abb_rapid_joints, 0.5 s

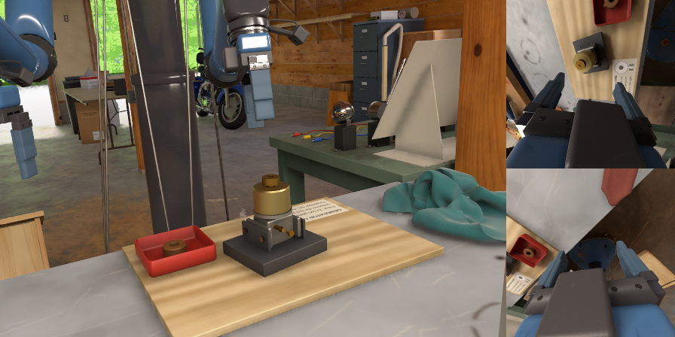R joints -19 23 85 0 -108 19, 545 -59 181, 0 0 -100, 0 -100 0, 94. L joints 18 -2 126 0 -108 -93, 430 331 226, 26 9 -96, -93 -25 -27, 94. Torso joints 797. Base. Camera 1142 410 334, -96 -13 -26, -11 99 -6
T_ROB_R: MoveAbsJ [-18.6,23.3,84.6,0.0,-107.9,18.6], vmax, fine, tool0;
T_ROB_R: g_MoveTo 94.0;
T_ROB_L: MoveAbsJ [18.1,-2.3,125.8,-0.3,-107.7,-93.0], vmax, fine, tool0;
T_ROB_L: g_MoveTo 93.6;
Set_torso [796.6];
Set_base [0.0,0.0,0.0];

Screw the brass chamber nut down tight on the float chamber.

Stop;
